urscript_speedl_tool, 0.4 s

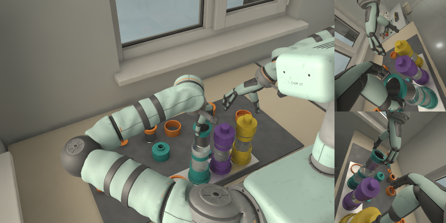R 218 617 728, 0 100 0, -98 0 22, 81, tips 13 -10 103, 18 88 105, 3 89 105. L 89 627 658, -6 100 -4, -50 -7 -86, 46, tips 13 -9 104, 18 -68 105, 3 -67 105. Base. Camera 886, -2 65 76, 100 3 0

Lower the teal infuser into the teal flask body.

speedl(in_tool([0.000, 0.000, 0.000, 0.00, 0.00, 0.00]), a=5) # right
rq_move(1) # right
set_thumb([0.000, 0.000, 0.000]) # right
set_index([0.000, 0.000, 0.000]) # right
set_middle([0.000, 0.000, 0.000]) # right
speedl(in_tool([0.001, -0.004, 0.062, -0.02, -0.01, 0.00]), a=5) # left
rq_move(156) # left
set_thumb([0.000, 0.000, 0.000]) # left
set_index([0.000, 0.000, 0.000]) # left
set_middle([0.000, 0.000, 0.000]) # left
set_base([0.000, 0.000, 0.000])
